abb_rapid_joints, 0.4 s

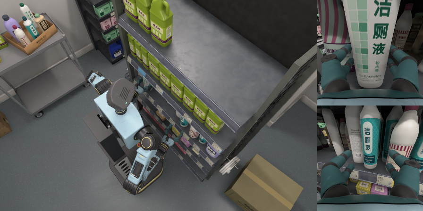R joints -59 19 -8 125 10 26 84, 324 -179 106, 96 27 0, 27 -96 0, 80, tips 18 -48 131, 19 48 131, -19 48 131, -19 -48 131. L joints 0 62 -64 116 108 75 31, 427 290 97, 98 18 0, 18 -98 0, 76, tips 18 45 132, 19 -47 131, -19 -47 131, -19 47 132. Torso joints 734. Base. Camera -140 -624 1655, 28 39 -88, 77 -63 -3
T_ROB_R: MoveAbsJ [-58.6,18.7,-7.6,124.9,9.6,25.5,84.3], vmax, fine, tool0;
T_ROB_R: g_MoveTo 79.8;
T_ROB_R: Set_thumb [18.5,-48.0,131.0];
T_ROB_R: Set_index [18.6,47.9,130.9];
T_ROB_R: Set_middle [-18.6,48.2,131.2];
T_ROB_R: Set_ring [-18.6,-47.9,131.3];
T_ROB_L: MoveAbsJ [0.2,61.9,-63.7,116.2,108.3,75.3,31.0], vmax, fine, tool0;
T_ROB_L: g_MoveTo 75.6;
T_ROB_L: Set_thumb [18.2,44.7,131.8];
T_ROB_L: Set_index [18.6,-47.1,131.5];
T_ROB_L: Set_middle [-18.6,-46.8,131.4];
T_ROB_L: Set_ring [-18.6,47.5,131.6];
Set_torso [734.2];
Set_base [0.0,0.0,0.0];

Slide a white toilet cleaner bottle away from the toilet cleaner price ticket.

T_ROB_R: g_MoveTo 79.9;
T_ROB_R: Set_thumb [18.9,-48.0,130.6];
T_ROB_R: Set_index [18.6,47.6,131.0];
T_ROB_R: Set_middle [-18.6,48.5,131.2];
T_ROB_R: Set_ring [-18.6,-48.0,131.3];
T_ROB_L: g_MoveTo 53.6;
T_ROB_L: Set_thumb [18.3,34.1,130.5];
T_ROB_L: Set_index [18.6,-31.1,130.4];
T_ROB_L: Set_middle [-18.6,-30.6,130.3];
T_ROB_L: Set_ring [-18.6,32.1,130.6];
